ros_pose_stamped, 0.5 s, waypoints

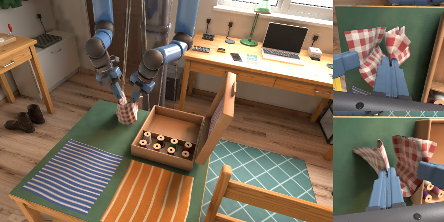R 403 -5 912, -5 37 -93, -15 91 38, 2. L 402 67 912, -5 -37 -93, 13 92 -37, 2. Base. Camera 1122 377 1465, -77 -17 -62, -28 96 8
right_pose: {position: {x: 0.4032, y: -0.0055, z: 0.9120}, orientation: {x: 0.078, y: -0.978, z: -0.191, w: 0.012}}
right_gripper: {position: 0.0020}
left_pose: {position: {x: 0.4019, y: 0.0667, z: 0.9120}, orientation: {x: -0.071, y: -0.979, z: 0.191, w: 0.012}}
left_gripper: {position: 0.0024}
base: {forward: 0.0000, left: 0.0000, turn_left: 0.000}

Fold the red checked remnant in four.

right_pose: {position: {x: 0.3969, y: 0.0201, z: 0.9118}, orientation: {x: 0.038, y: -0.974, z: -0.225, w: 0.007}}
right_gripper: {position: 0.0030}
left_pose: {position: {x: 0.3955, y: 0.0645, z: 0.9117}, orientation: {x: -0.034, y: -0.974, z: 0.225, w: 0.005}}
left_gripper: {position: 0.0032}
base: {forward: -0.0001, left: -0.0001, turn_left: 0.000}
